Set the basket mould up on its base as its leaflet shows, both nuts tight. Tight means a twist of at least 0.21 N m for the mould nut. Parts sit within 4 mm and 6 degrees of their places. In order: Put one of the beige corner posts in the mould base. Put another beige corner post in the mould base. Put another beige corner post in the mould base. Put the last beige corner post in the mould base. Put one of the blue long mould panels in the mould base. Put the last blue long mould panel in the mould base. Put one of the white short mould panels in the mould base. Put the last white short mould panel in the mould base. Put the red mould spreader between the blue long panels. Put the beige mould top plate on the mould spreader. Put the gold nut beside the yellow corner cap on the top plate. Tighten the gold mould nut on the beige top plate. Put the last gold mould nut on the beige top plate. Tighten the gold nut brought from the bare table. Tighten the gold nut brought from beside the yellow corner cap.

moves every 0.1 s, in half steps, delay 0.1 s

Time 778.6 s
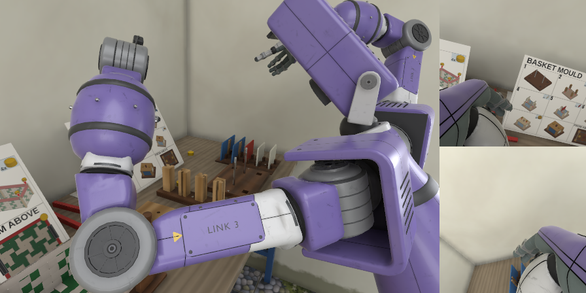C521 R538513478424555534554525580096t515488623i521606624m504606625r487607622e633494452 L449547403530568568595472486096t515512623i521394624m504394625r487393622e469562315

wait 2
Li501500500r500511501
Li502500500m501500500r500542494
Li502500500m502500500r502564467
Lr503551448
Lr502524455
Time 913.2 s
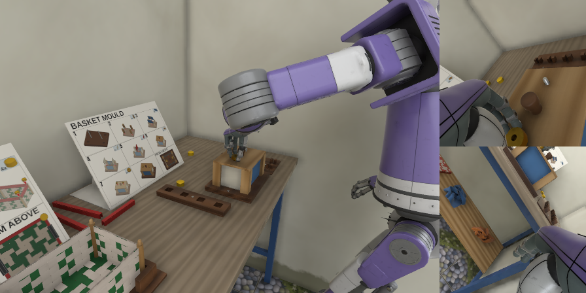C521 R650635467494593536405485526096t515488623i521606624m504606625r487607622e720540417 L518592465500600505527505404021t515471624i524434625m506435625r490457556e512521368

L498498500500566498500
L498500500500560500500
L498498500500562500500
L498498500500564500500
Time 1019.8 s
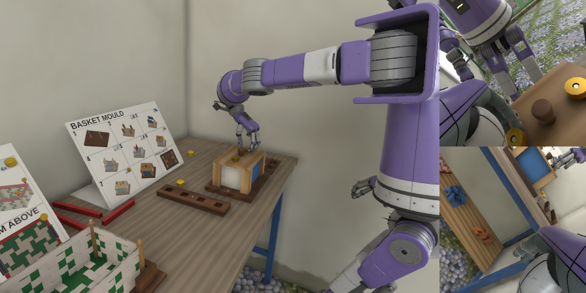C521 R650635467494593536405485526096t515488623i521606624m504606625r487607622e720540417 L530593490501600500417501556021t515472625i525437625m507435625r490457555e528522442

L500486500502498502500t500501500i500498500m500498500e493484497
L500482500502484502500t500501499i500498499m500498499e484482487
L500482500500462500500t500502500i500497500m500497500e473484471
L500490500500430500500t500504500i500495500m500496500r500502504e454492443
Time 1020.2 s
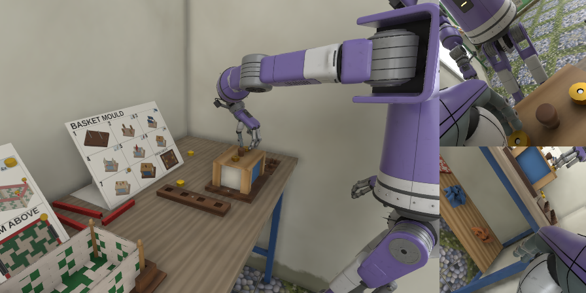C521 R650635467494593536405485526096t515488623i521606624m504606625r487607622e720540417 L530590490500600500411500545026t516474624i525434625m507432625r490457555e525518439

L498494500500406500500i499496500r500503506e440492416
L498494498500390498500t499502500i499497500m499498500r500503507
L500496498502388498500r500501506e446484394
L500498500502386500500r500500505
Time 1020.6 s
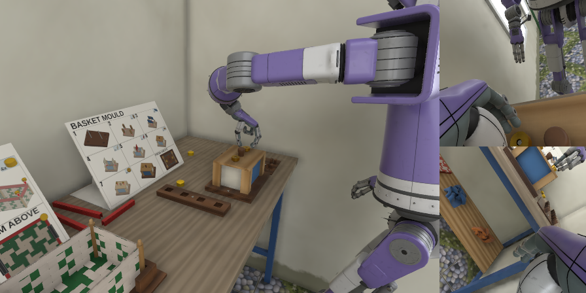C521 R650635467494593536405485526096t515488623i521606624m504606625r487607622e720540417 L530589490499600500403499476033t515477624i524430625m506429626r490460563e513516420

L500498500502390500500e467468413
L502500500502404498500
L500500500502418498500
L500500500502428500500e494440487
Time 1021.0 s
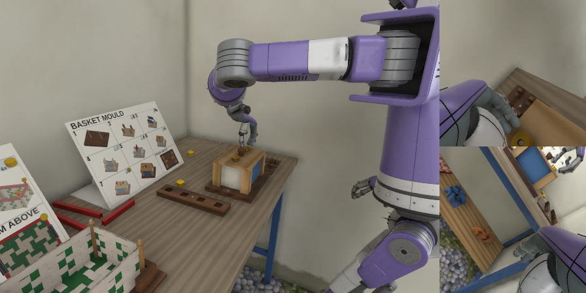C521 R650635467494593536405485526096t515488623i521606624m504606625r487607622e720540417 L530589490499600500441499419033t515477624i524429625m506429626r490460566e509509406

L502500500500442500500
L502498500500456498500
L500500500500464498500
L500500498500466500500e504476509
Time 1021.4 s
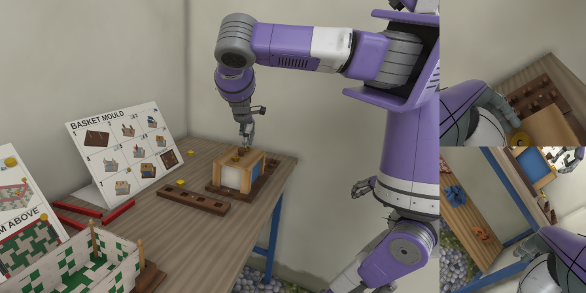C521 R650635467494593536405485526096t515488623i521606624m504606625r487607622e720540417 L530589490500600500469500405033t515477624i524429625m506429626r490460566e509499408

L502500500500466500500
L500500500500462500500e490534476
L498500500500446500500
L500500502500422500500
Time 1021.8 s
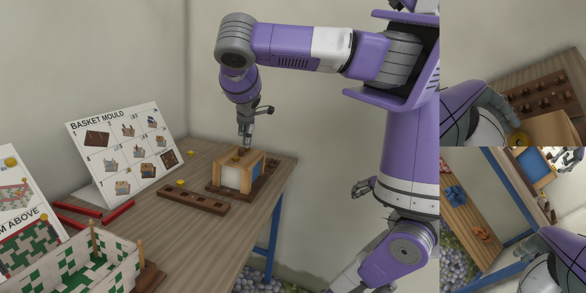C521 R650635467495593536405485526096t515488623i521606624m504606625r487607622e720540417 L530589490500600499500499400033t515477624i524429625m506429626r490460566e508502406

L497498504502400500500e503560505
L497498504502392502500
L500498502502390502500e519534563
L500502500500390500500
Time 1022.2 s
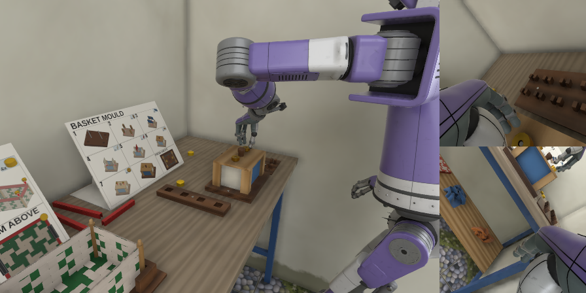C521 R650635467495593536405485526096t515488623i521606624m504606625r487607622e720540417 L530589490500600500567500426033t515477624i524429625m506429626r490460566e510513411

L500504502500390502500e535534586
L502514500498390502500
L502520500498402502500e543538575
L502522498498428500500e535532551
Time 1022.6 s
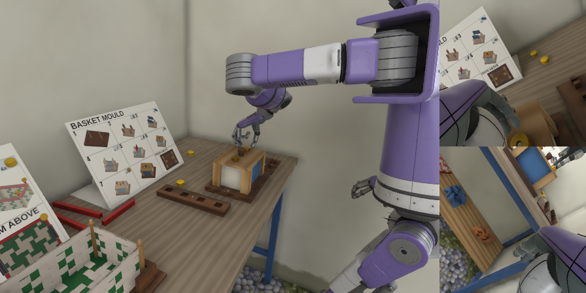C521 R650635467495593536405485526096t515488623i521606624m504606625r487607622e720540417 L530591491500600500600500491033t515477624i524429625m506429626r490460566e517520427

L502516498500456500500e523520531
hold
L500504500498496500500
hold
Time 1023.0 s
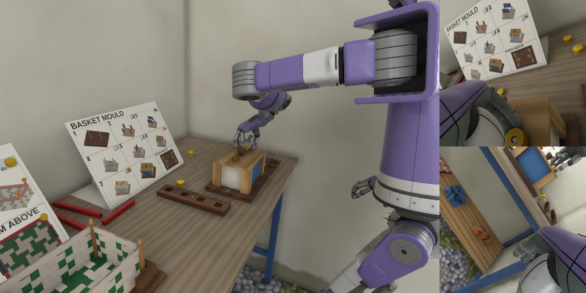C521 R650635467494593536405485526096t515488623i521606624m504606625r487607622e720540417 L530593490500600500599500511033t515477624i524429625m506429626r490460566e520523430

hold
hold
Lt500495500i500504500m500506500
hold
Lt500495500i500505500m500506500
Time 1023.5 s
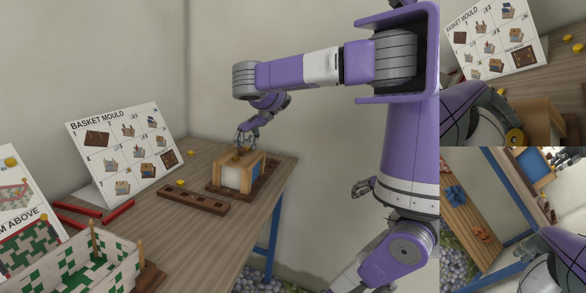C521 R650635467494593536405485526096t515488623i521606624m504606625r487607622e720540417 L530593490501600500599500511029t515475624i524431625m506432626r490460566e520523431

Lt500501500i500505500m500506500
Lt500501500m500503500
Li500505500m500500499
Lt500498500i500501500m500502499
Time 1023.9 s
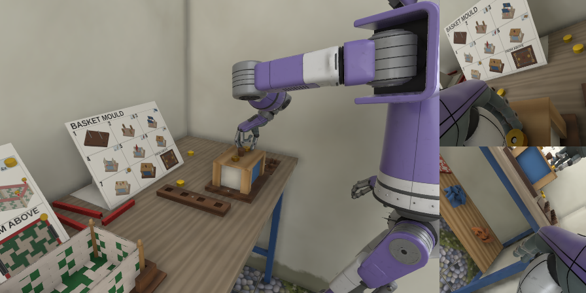C521 R650635467494593536405485526096t515488623i521606624m504606625r487607622e720540417 L530593490500600500599500511024t515475625i524437626m506436626r490460566e520523431

Lt501484496i499506498m500509497r500500499
Lt503474492i498510496m500514495r500500497
Lt503473491i498512496m499514494
L502500500500506500500t502474491i498512496m499515494r500500497
L500500500500514500500r500500497
L500500498500524500500
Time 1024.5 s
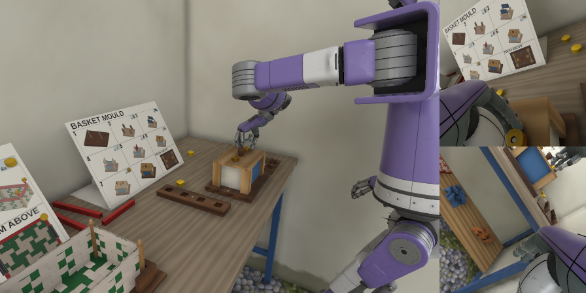C521 R650635467494593536405485526096t515488623i521606624m504606625r487607622e720540417 L530593491500600500600500508020t516472624i524438625m506437626r490460562e520523430

L500500498500530500500r500500497
L500500500500534500500
L500500500500534500500t501471489i497514495m499516493r500499497
L500500500500534500500t500474491i498512496m499514494
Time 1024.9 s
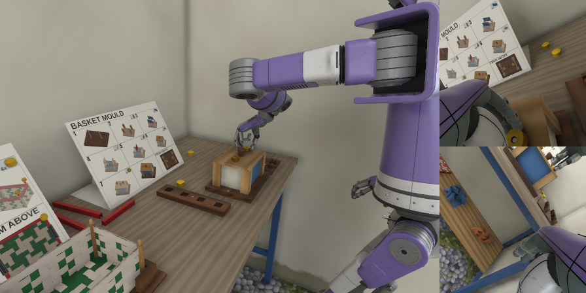C521 R650635467494593536405485526096t515488623i521606624m504606625r487607622e720540417 L530593490500600499599500484020t517473624i524438625m506437626r490459559e517521426

L500500500500536500500r500499498e484484477
L500500498500536500500t500471489i498514495m500515493r500499499
L500500498500534500500t499475491i498512496m501513494r500499499
L500500498500534500500t499471489i498514495m500515493r500499499
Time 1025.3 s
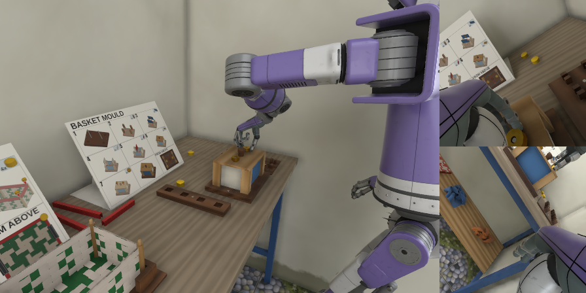C521 R650635467494593536405485526096t515488623i521606624m504606625r487607622e720540417 L530593490500600499592500460020t517472624i524437625m506437626r490458557e514518421

L500500500500536498500t499468487i497516494m500517492r500499499
L500500500500536498500t500465485i497517493m499518491e487484473
L500500498500536500500
L500500498500532500500t499465485
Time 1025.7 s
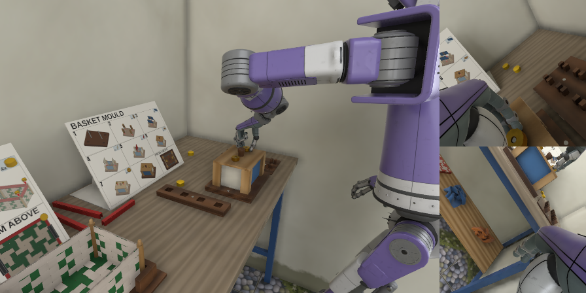C521 R650635467494593536405485526096t515488623i521606624m504606625r487607622e720540417 L530593490500600500581500441019t518472624i524437625m505438625r490457556e512517417

L500500500500528500500i497518493
L500500500500522500500
L500500500500522500500t496466485
L498500500500522498500
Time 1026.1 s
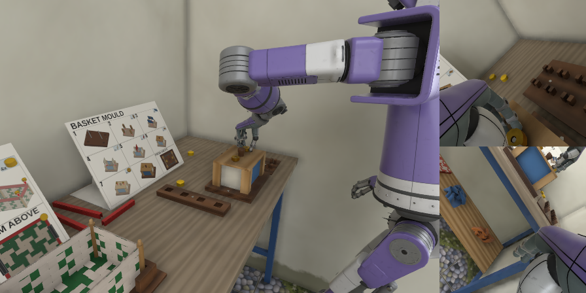C521 R650635467494593536405485526096t515488623i521606624m504606625r487607622e720540417 L530593491499600500569500427019t519472624i523437625m504438625r490457556e511515413

L498500500500522498500
L498500498500518500500
L500500498500514500500t494466485m501517492e497490493
L500500500500510500500
